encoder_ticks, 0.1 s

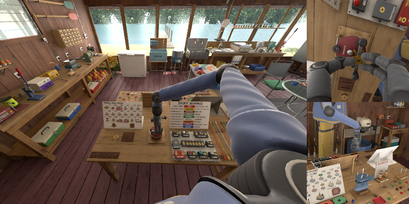R joints 89 46 -116 111 -65 -10 -15, 651 -274 143, -1 0 -100, -98 21 1, 13, tips 0 -18 158, 15 17 159, -15 18 160. Torso joints 919. Base. Camera 137 -40 933, 72 -28 -64, -37 -93 0
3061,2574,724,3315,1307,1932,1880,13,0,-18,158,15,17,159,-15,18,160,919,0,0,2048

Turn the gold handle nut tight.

3036,2581,755,3314,1291,1915,2157,0,0,-15,157,15,15,159,-15,15,159,922,0,0,2048
